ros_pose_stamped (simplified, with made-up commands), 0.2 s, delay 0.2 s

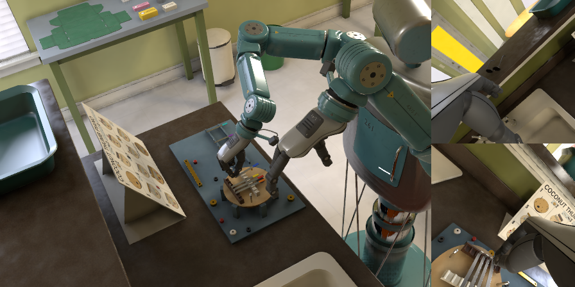R 530 -153 147, -1 0 -100, 99 -12 -1, 0, tips 15 40 124, 17 52 126, 6 43 65. L 564 240 525, 0 0 -100, -100 0 0, 96, tips 15 12 123, 21 -106 124, 4 -106 125. Base. Camera 876 701 1137, -25 -69 -68, -89 44 -13
right_pose: {position: {x: 0.5299, y: -0.1531, z: 0.1468}, orientation: {x: -0.748, y: -0.664, z: 0.002, w: 0.002}}
right_gripper: {position: 0.0000}
right_thumb: {thumb_x: 0.0149, thumb_y: 0.0404, thumb_z: 0.1241}
right_index: {index_x: 0.0170, index_y: 0.0517, index_z: 0.1255}
right_middle: {middle_x: 0.0061, middle_y: 0.0435, middle_z: 0.0649}
left_pose: {position: {x: 0.5639, y: 0.2397, z: 0.5246}, orientation: {x: 0.707, y: -0.707, z: -0.001, w: 0.001}}
left_gripper: {position: 0.0960}
left_thumb: {thumb_x: 0.0152, thumb_y: 0.0120, thumb_z: 0.1231}
left_index: {index_x: 0.0212, index_y: -0.1056, index_z: 0.1242}
left_middle: {middle_x: 0.0041, middle_y: -0.1062, middle_z: 0.1253}
base: {forward: 0.0000, left: 0.0000, turn_left: 0.000}

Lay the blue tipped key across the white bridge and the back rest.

right_pose: {position: {x: 0.5429, y: -0.1068, z: 0.1317}, orientation: {x: -0.757, y: -0.654, z: -0.001, w: -0.001}}
right_thumb: {thumb_x: 0.0160, thumb_y: 0.0509, thumb_z: 0.1202}
right_index: {index_x: 0.0178, index_y: 0.0412, index_z: 0.1219}
right_middle: {middle_x: 0.0061, middle_y: 0.0445, middle_z: 0.0637}
left_pose: {position: {x: 0.5640, y: 0.2398, z: 0.5245}, orientation: {x: 0.707, y: -0.707, z: 0.000, w: 0.001}}
base: {forward: -0.0001, left: -0.0002, turn_left: 0.000}
